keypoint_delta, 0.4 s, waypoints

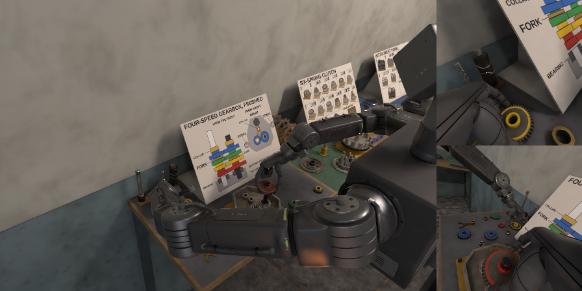R 182 696 779, -8 91 -42, -98 0 19, 38, tips 13 5 105, 13 73 105, 6 38 52, -9 36 47, -18 35 43. L -95 813 804, 40 91 14, 33 0 -94, 43, tips 13 -2 105, 13 -77 106, 5 -37 62, -8 -34 55, -18 -33 50. Base. Camera 825, 2 57 82, 100 -3 0

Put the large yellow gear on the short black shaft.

R501555500483501502513501498t501515499i501485499m500499501r500500500l500500501 L501501500500501500500500501t500500500i500500500m500500500r500500499l500499499 B500500500
